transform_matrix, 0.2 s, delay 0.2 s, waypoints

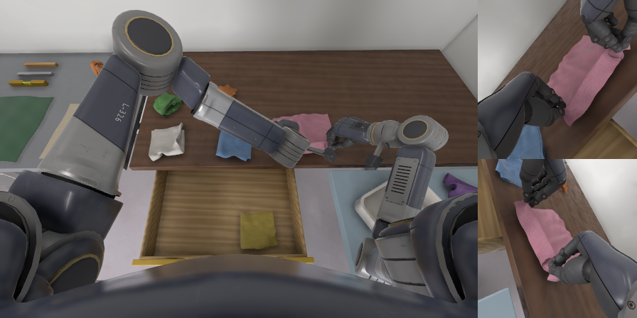R 429 -310 859, 11 0 -99, 73 68 8, 0, tips 17 42 125, 22 49 125, 8 52 127, -13 47 121, -28 49 109. L 429 -150 860, 10 1 -99, -95 28 -10, 0, tips 14 -41 124, 22 -51 126, 4 -46 125, -12 -47 122, -27 -49 109. Base. Head 0 63. Camera 96 -2 1411, 45 0 -89, 0 -100 0
right matrix: -0.679 0.727 0.106 0.429 0.731 0.683 -0.001 -0.310 -0.073 0.077 -0.994 0.859; gripper: 0.000; thumb: 0.017 0.042 0.125; index: 0.022 0.049 0.125; middle: 0.008 0.052 0.127; ring: -0.013 0.047 0.121; little: -0.028 0.049 0.109
left matrix: -0.278 -0.955 0.104 0.429 -0.960 0.281 0.008 -0.150 -0.037 -0.098 -0.995 0.860; gripper: 0.000; thumb: 0.014 -0.041 0.124; index: 0.022 -0.051 0.126; middle: 0.004 -0.046 0.125; ring: -0.012 -0.047 0.122; little: -0.027 -0.049 0.109
base: 0.000 0.000 0.000
head: 0.001 1.101

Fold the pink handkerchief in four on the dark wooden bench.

right matrix: -0.679 0.726 0.111 0.426 0.730 0.683 -0.002 -0.310 -0.078 0.080 -0.994 0.857; thumb: 0.021 0.082 0.101; index: 0.018 0.027 0.114; middle: 0.005 0.038 0.119; ring: -0.012 0.048 0.122; little: -0.028 0.050 0.109
left matrix: -0.279 -0.955 0.104 0.426 -0.960 0.281 0.008 -0.150 -0.037 -0.097 -0.995 0.859; thumb: 0.020 -0.081 0.101; index: 0.018 -0.027 0.114; middle: 0.005 -0.036 0.119; ring: -0.012 -0.048 0.122; little: -0.027 -0.050 0.109
head: 0.000 1.101
